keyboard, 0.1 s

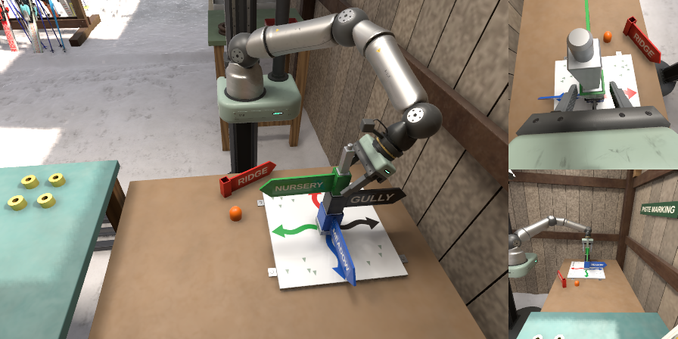R 226 537 524, -62 78 -6, -11 -1 99, 61. Base. Camera 740, 1 69 73, 100 -1 0

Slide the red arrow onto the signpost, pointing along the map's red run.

> d8 r12 w1
